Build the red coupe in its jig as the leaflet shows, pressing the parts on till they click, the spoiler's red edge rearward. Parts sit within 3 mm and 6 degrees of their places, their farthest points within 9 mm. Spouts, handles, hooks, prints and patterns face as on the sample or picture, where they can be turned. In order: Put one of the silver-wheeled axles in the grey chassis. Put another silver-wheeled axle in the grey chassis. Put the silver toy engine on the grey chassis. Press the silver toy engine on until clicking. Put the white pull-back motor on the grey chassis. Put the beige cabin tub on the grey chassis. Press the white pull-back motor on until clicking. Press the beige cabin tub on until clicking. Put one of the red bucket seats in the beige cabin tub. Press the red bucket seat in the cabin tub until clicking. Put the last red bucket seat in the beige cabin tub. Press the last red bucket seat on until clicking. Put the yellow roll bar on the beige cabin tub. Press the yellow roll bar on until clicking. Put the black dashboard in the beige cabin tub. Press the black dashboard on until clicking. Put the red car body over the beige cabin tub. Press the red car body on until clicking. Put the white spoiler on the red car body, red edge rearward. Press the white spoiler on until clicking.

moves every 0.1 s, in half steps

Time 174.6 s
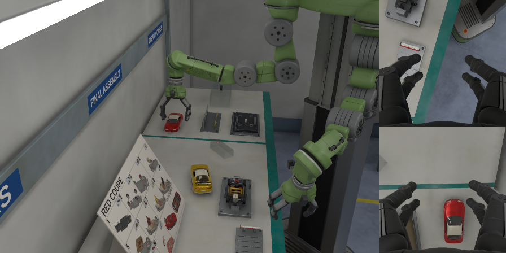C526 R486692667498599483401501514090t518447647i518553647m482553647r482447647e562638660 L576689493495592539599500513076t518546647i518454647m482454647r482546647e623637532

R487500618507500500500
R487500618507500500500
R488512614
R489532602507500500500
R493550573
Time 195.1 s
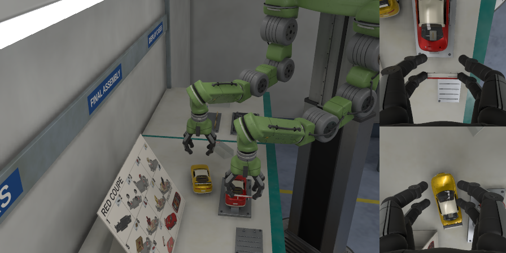C526 R512690588502598521599501486050t518467646i518533646m482533647r482467647e566637628 L545692524502599516599500485054t518535647i518465647m482463647r482537647e610646551

L478526573m500505499
L489534544
L497526518m500505499r500495499
L501510506m500505499r500494499
hold
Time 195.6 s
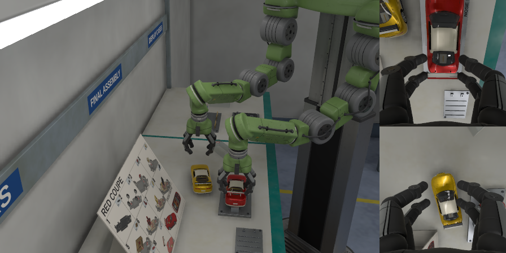C526 R512690587503598521599501486050t518467646i518533646m482533647r482467647e566637628 L541698535503599517599500486054t518535647i518465647m482464647r482536647e609650555

Lm500506499r500494499
hold
L503502502500502500500r500493499
L504506501
L504508501m500507499
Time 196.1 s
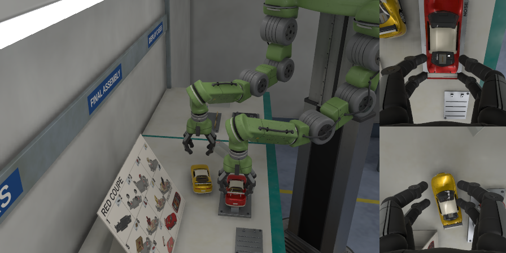C526 R512690588503598521599501486050t518467646i518533646m482533647r482467647e566637628 L542699535503599517599500485054t518535647i518465647m482464647r482536647e609651555

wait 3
Lm500508499r500492499
hold
L502500501
L502502501
hold
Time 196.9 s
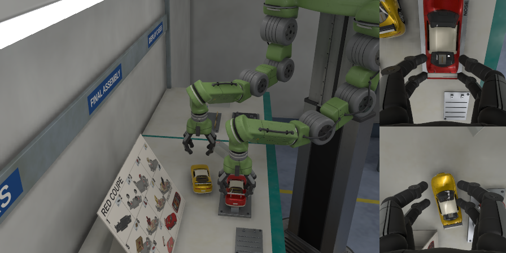C526 R512690588503598521599501486050t518467646i518533646m482533647r482467647e566637628 L542700535503599517599500485054t518535647i518465647m482464647r482536647e610651556

Lm500509499r500491498
hold
hold
L504502501
L504504501
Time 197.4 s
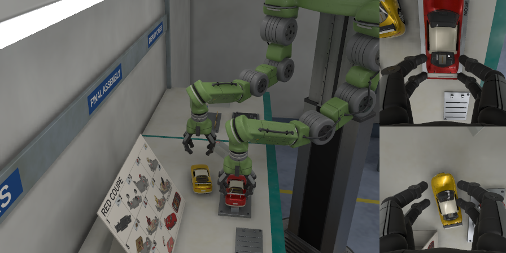C526 R512690588503598521599501486050t518467646i518533646m482533647r482467647e566637628 L542700535503599517599500485054t518535647i518465647m482464647r482536646e610651556

Lm500510499r500491499
hold
hold
Lt500505500i500495500m500506499r500496499
Lt500510500i500490500m500499500r500503500
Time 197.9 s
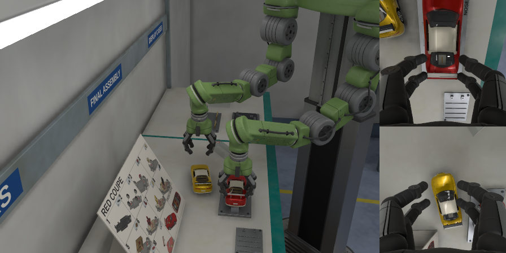C526 R512690588503598521599501486050t518467646i518533646m482533647r482467647e566637628 L542701535503599517599500485055t518535647i518464647m482464647r482536646e610651556

Lt500511500i500490500m500496500r500505500
Lt500507500m500494500r500507500
Lm500493500r500507500
Lm500494500r500506500
Li500499500m500496500
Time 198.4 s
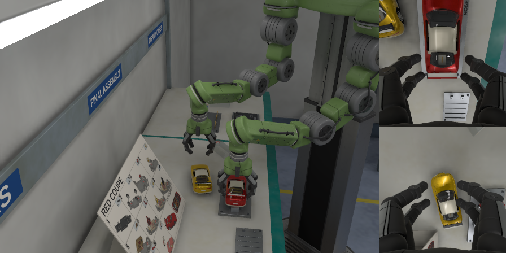C526 R512690588503598521599501486050t518467646i518533646m482533647r482467647e566637628 L542701535503599517599500485075t518546647i518455647m482457647r482544646e610651556

Lm500497500
hold
hold
L501486506t500496500i500504500m500505500r500495500
L500474510500498500500t500490500i500510500m500510500r500489500
L501478508t500488500i500512500m500512500r500488500
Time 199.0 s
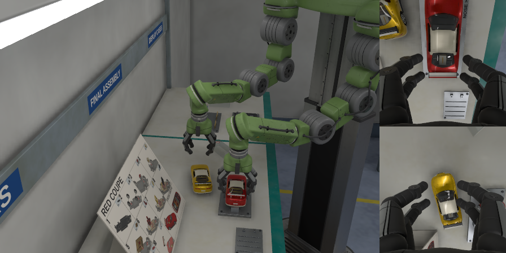C526 R512690587503598521599501486050t518467646i518533646m482533647r482467647e566637628 L542698536503599517599500486069t518542647i518458647m482458647r482542646e610651556

Lt500488500i500512500m500512500r500488500
Lt500488500i500512500m500512500r500488500
Lt500488500i500512500m500512500r500488500
Lt500487500i500513500m500513500r500488500
Lt500494498i500509498m500509498r500492498
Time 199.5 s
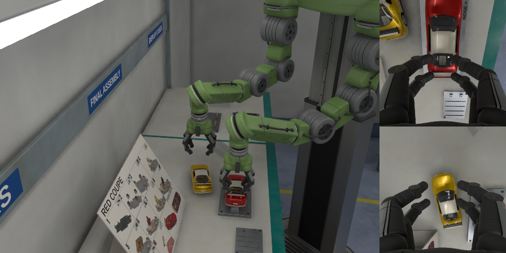C526 R512690587503598521599501486050t518467646i518533646m482533647r482467647e566637628 L542697536503598517599500486027t518521647i518478647m482478647r482522646e610650556

Lt500479491i500530487m500530487r500471488
Lt500498500i500503500m500503500r500497500
L502504501t500489497i500515495m500515495r500486495
L502510501499498502500t500509505i500488506m500489506r500511506
L502516501
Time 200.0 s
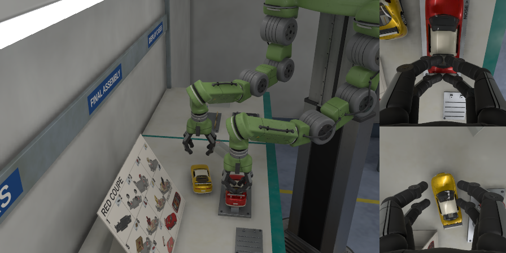C526 R512690588503598521599501486050t518467646i518533646m482533647r482467647e566637628 L542698536502599517599500486002t518510644i518493643m482493643r482508642e610651556

L503518500t500508503r500510504
L504524501m500492503r500507503
L504532501m500491503r500508503
L506530502m500490503r500509504
L506528502m500488504r500510505
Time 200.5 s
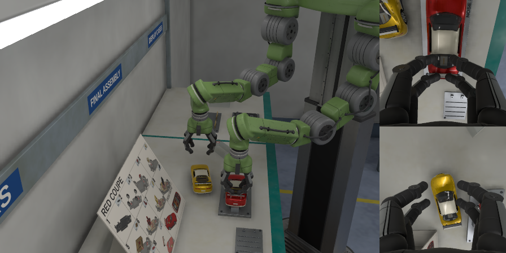C526 R512689588502598521599501486050t518467646i518533646m482533647r482467647e565637628 L541699536500599515599502487020t518518647i518482647m482488643r482513643e610652556

L507512500m500487505r500511506
L507496500m500485505r500513506
L504494501m500485505r500514506
Lm500488504r500513504
Lm500493502
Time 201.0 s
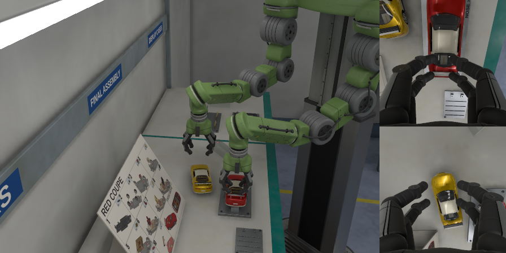C526 R511690587503598521599500485050t518467646i518533646m482533647r482467647e565637628 L541698536502599516599501487020t518518647i518482647m482477648r482520648e610651556

L508504503503500500500m500496501
Lm500499500r500505501
Lt500503500i500497500m500498500r500506500
L503504502t500508500i500491500m500493499r500512500
L503500502t500513500i500486500m500487499r500519499
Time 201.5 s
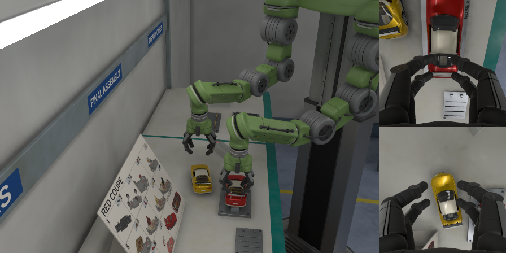C526 R512690588503598521599501486050t518467646i518533646m482533647r482467647e566637628 L542698536501599517599501487026t518521647i518479647m482474648r482525648e610651556

L504488501t500516500i500483500m500480498r500525498
L504478501t500517500i500482500m500481498r500527496
L503478500t500512500m500492499r500508499
L502490501m500499500r500498500
Lm500503500r500492501
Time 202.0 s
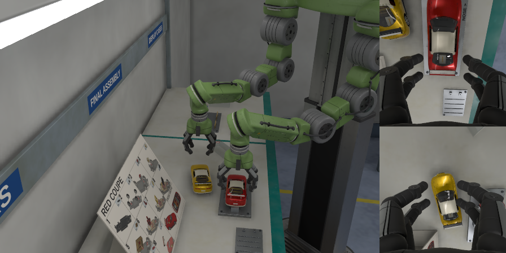C526 R512690588502598521599501486050t518467646i518533646m482533647r482467647e566637628 L542695536502599517599501487069t518542647i518458647m482455647r482548646e610650556

hold
L502496501r500497500
L504480501
L509460501r500499500
L518438503
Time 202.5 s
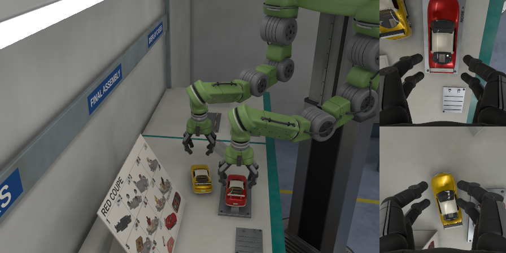C526 R512690587503598521599500486050t518467646i518533646m482533647r482467647e566637628 L542691536502599517599501487069t518543647i518457647m482457646r482544646e610648556

L528426505
L537426507
L540434506
L535450505
L525466503
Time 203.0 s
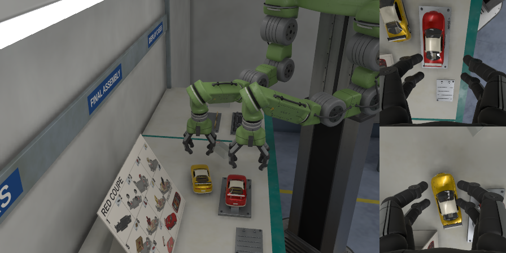C526 R512690588503598521599500486050t518467646i518533646m482533647r482467647e566637628 L551674537501599517599501487069t518543647i518457647m482457646r482543647e617635558

L513482502
hold
hold
hold
hold
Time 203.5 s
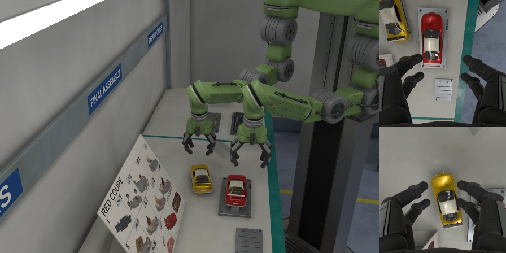C526 R512690587503598521599500486050t518467646i518533646m482533647r482467647e566637628 L552672537502599517599500487069t518543647i518457647m482457646r482543647e618633558

hold
hold
hold
hold
hold
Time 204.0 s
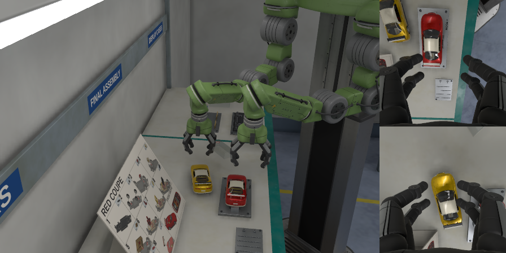C526 R512690587503598521599501486050t518467646i518533646m482533647r482467647e566637628 L552672537502599517599500487069t518543647i518457647m482457646r482543647e618633558

done
